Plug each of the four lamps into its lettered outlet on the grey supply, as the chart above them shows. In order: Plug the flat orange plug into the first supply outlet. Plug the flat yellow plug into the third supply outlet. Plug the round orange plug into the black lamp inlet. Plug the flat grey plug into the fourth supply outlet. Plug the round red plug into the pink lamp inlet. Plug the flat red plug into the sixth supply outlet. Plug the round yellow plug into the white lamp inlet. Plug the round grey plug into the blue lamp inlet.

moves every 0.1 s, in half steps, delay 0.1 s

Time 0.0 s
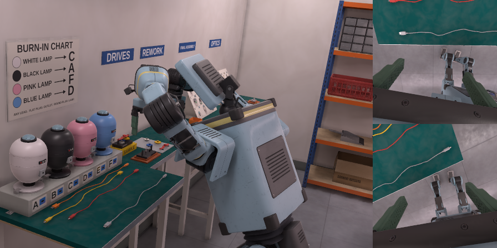C516 R497628678501600501558499581110e541587740 L473618616500600500558500582110e490578543

hold
R500494500e492508500 L500494500
R502480499e484516502 L502480499e510476499
R501462498501500502500e481510499 L502462499501500502500e516458499
R501450498e484498494 L502448499e516450499
R502450499e490488493 L501450498e512450499
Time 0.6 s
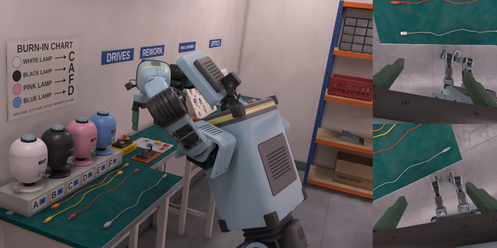C516 R497622678500600501558499581110e538589740 L473611616499600500558500582110e492573543

R502460499e494484493 L499460498500500500500e510452499
R500462500e496480493 L500462500e510450499
R498462501e498480492 L500462500e508448500
R499474502e498484494 L499472502e504448501
R499492502499500498500e497500497 L495490504499500498500e499466502
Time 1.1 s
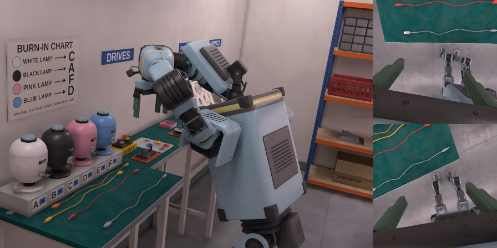C516 R497610678500600501558500581110e537584738 L473600616499600501558500582110e495559543

R499504502e496510499 L497502503
R498506501 L498504501
hold
hold
R507504517502504501460e516488518
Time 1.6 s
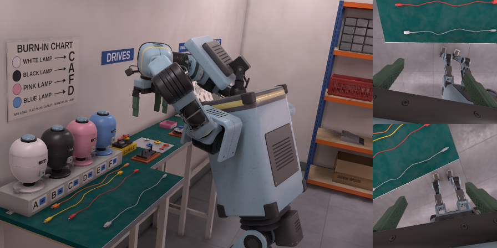C516 R497611678501600501558499581110e536585738 L473600616500600500558500582110e495555543

R513516538505510503460e533476534
R522526562507518502460e552466552
R528532577509522504460e567462560
R533536588510524506460e568480564
R534538590510526506468e562506564
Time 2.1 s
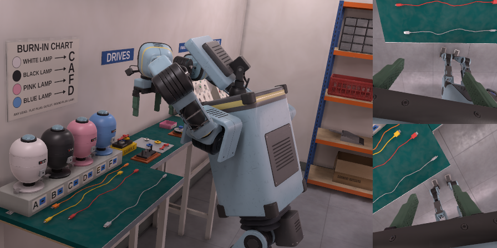C516 R502617693498600507569496572059e546578748 L473600616500600500558500582110e495555543

R532538591512526505500e558514558
R534540592511526503500e556516551
R534538592512526505500
R534540592512526505500
R534540592511526503500
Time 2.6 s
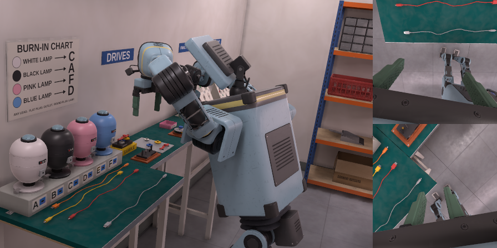C516 R511628718496598518585494552034e563581764 L473600616500600500558500582110e495555543

R534538592511526503500
R534540592512526505500
R536540590512526505500e564522530
R536540590512526505500e567520523
R536538592512526505500
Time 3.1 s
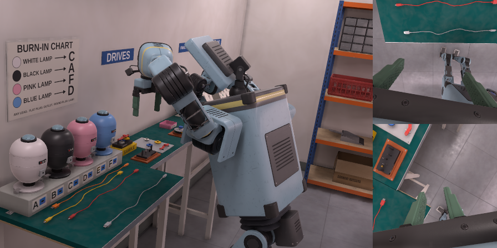C516 R521639743498596529596493529034e581589774 L473600616500600500558500582110e495555543

R534536592512526505500
R536542592512526505500
R536540592512526505500
R536540590512526505500
R535536588512526505500
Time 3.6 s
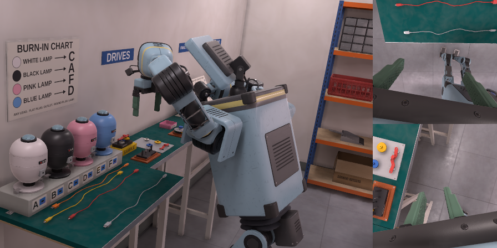C516 R531650768502592539600497504034e598597779 L473600616500600500558500582110e495555543

R531534579511522503500e540516503
R524526562509518504500e527510501
R516516541507512502500e519510501
R508506521e508506500
Re502498499
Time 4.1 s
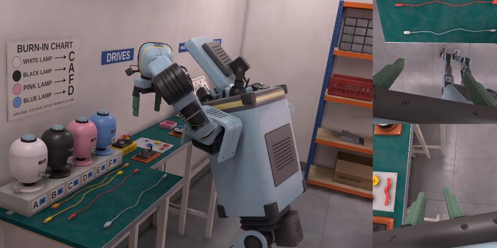C516 R537657785506589545599500487034e608602780 L473600616500600500558500582110e495555543

hold
hold
hold
L498500501
L494500502501500502500
L488502503504502505500
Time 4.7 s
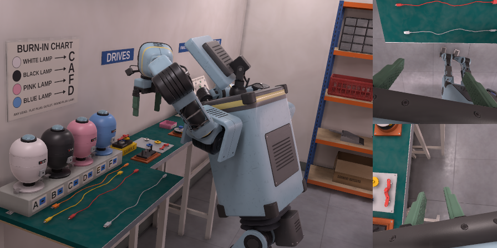C516 R537657785506589545599500487034e608602780 L473600616500600500558500582110e495555543

L482502503507504509500
L476502503509506510500e503510489
L471502506512506513500e507508488
L465500508513506517500e504510486
L460498507514508519500e502514485
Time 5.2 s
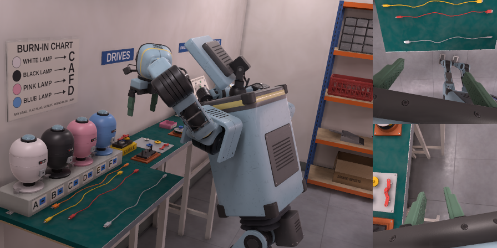C516 R537657785506589545599500487034e608602780 L467600617492599507561499579110e495557541

L454498507514512521500e502518485
L446496509515514525500e501520483
L443490510517514531500e503522481
L441486511516516533500e502524479
L438484509514518535500e500526479
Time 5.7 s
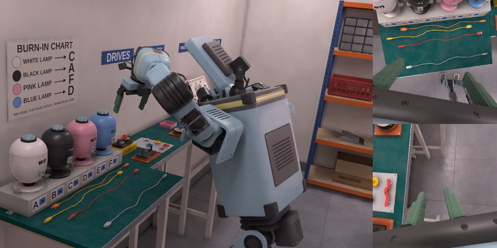C516 R537657785506589545599500487034e608602780 L454599620473593523569503572110e496562536

L434478510515520539500e500530477
L435472512516520543500e500532477
L437468514514522548500e500534477
L441462513510526551500e498536478
L446456515509528554500e496540478
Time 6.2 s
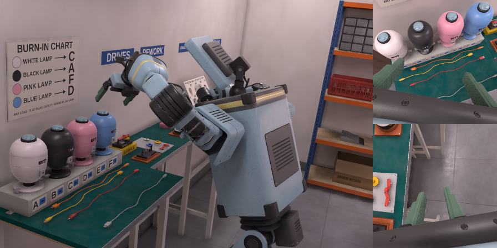C516 R537657785506589545599500487034e608602780 L437593623447573543578522559110e495570531

L451452516508528558500e493542481
L457450518505528561500e491544484
L468444519503528563500e490542486
L479444521502528566500e490546486
L490442524501526568500e487546489
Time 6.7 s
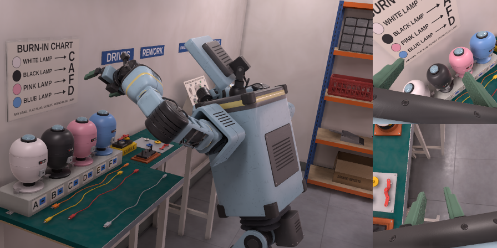C516 R537657785506589545599500487034e608602780 L424579628431536563569560541110e493581526

L502446529497526571500e482546495
L515446531496528574500e481546497
L531452535495530576500
L543458536493528579500
L542470532494524574500
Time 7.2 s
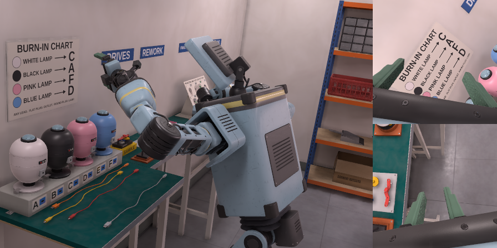C516 R537657785506589545599500487034e608602780 L427564636442492581522594525110e489593524

L539482528494522568500
L540494530494520566500
L545506533491520565500
L550520536487522566500
L554534537485522565500
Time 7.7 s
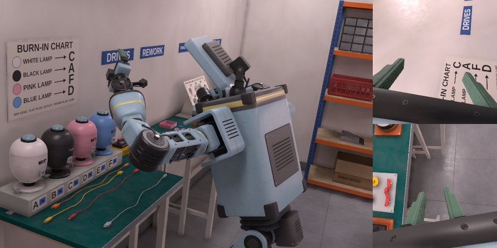C516 R537657785506589545599500487034e608602780 L439561644474469592463591520110e482603527

L557548538484524563500
L557560540481524564500e468528526
L555572539479524564500e468526526
L554584537476526563500e470516527
L551596533472528562500e470508527
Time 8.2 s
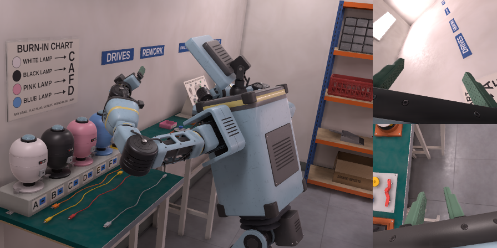C516 R537657785506589545599500487034e608601780 L454574654512480597421557521110e474610533

L543600525472528562500e474496524
L535608519469528561500e473498530
L525610514467528559500e472498533
L514616506464528558500e475496528
L503614497464528556500e476490532
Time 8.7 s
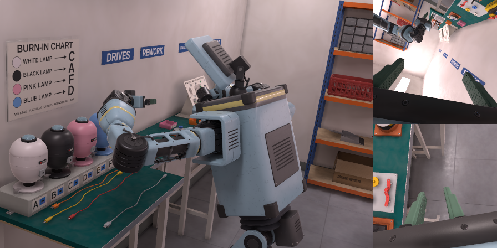C516 R537657785506589545599500487034e608602780 L465602661537521590407513535110e467610541

L495608489461526555500e479492527
L482600482461526553500e479488529
L473596477460524551500e480486531
L463582471462522550500e483484528
L457576464461522546500e484486525
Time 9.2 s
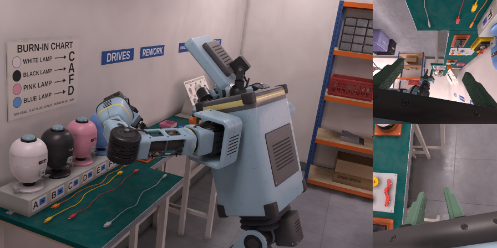C516 R537657785506589545599500487034e608601780 L462631658534568565420484558110e461608549

L450562462461518544500e486480525
L445550459460516542500e488480522
L444538458463514539500e491480519
L444530458463514538500e491480519
L443518460464512535500e490480524
